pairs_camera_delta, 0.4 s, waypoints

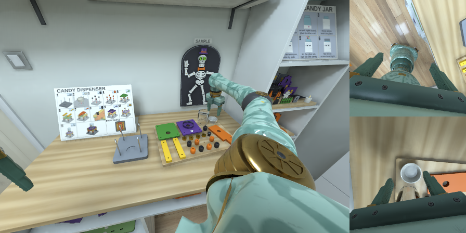R 260 -34 780, 11 80 59, 56 44 -70, 70. L -280 136 148, 0 85 53, 51 -45 73, 110. Base. Head -60 32. Camera 478, 0 -85 -53

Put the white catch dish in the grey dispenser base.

R: position x=+3 y=+47 z=+20 rotation rx=+0.0 ry=-0.1 rz=+0.1 | L: position x=+0 y=+0 z=+0 | base forward=+0 left=+0 turn_left=+0.0
